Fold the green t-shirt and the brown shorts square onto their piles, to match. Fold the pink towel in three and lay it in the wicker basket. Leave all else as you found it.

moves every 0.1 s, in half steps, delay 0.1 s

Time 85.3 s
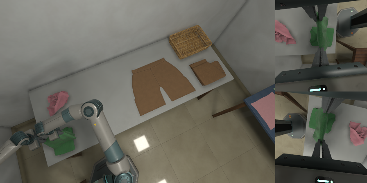C570 R364808280500600500454500589008e443716301 L335808265500600500550500414003e291727194

hold
hold
hold
hold
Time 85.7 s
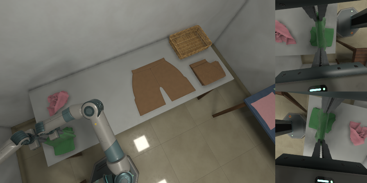C570 R364808280500600500454500589008e443716301 L336808265500600500550500414003e291727194

hold
hold
hold
hold
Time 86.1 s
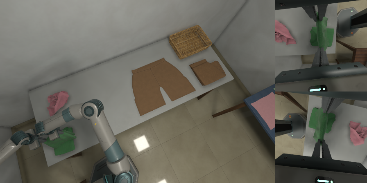C570 R364808280500600500454500589008e443716301 L336808265500600500550500414003e291727194

hold
hold
hold
hold
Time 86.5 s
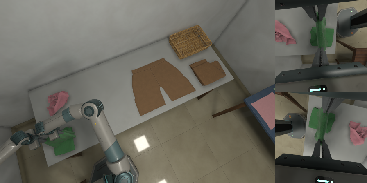C570 R364808280500600500454500589008e443716301 L336808265500600500550500414003e291727194

hold
hold
hold
hold
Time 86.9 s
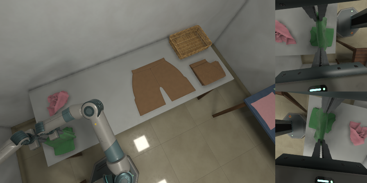C570 R364808280500600500454500589008e443716301 L336808265500600500550500414003e291727194

hold
hold
hold
hold
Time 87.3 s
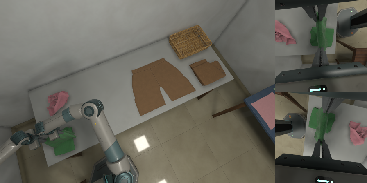C570 R364808280500600500454500589008e443716301 L336808265500600500550500414003e291727194

hold
hold
hold
hold
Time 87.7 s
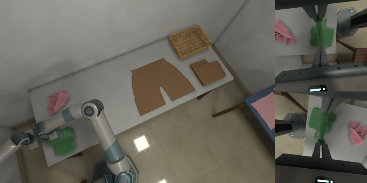C570 R364808280500600500454500589008e443716301 L336808265500600500550500414003e291727194

hold
hold
hold
hold
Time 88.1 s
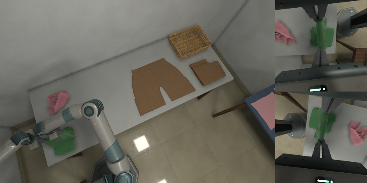C570 R364808280500600500454500589008e443716301 L336808265500600500550500414003e291727194

hold
hold
hold
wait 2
R492496513501502502500 L492496516501502502500
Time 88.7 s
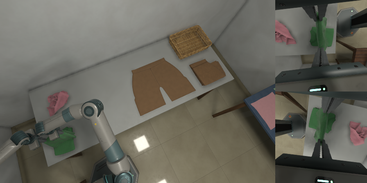C570 R364808280500600500454500589008e443716301 L336808265500600500550500414003e291727194

R484496529504504502500 L481496531503504500500
R475494541504506502500 L473494547504506502500
R473496545504506502500 L471496551504506502500
R473494545504506502500 L471494551505508504500
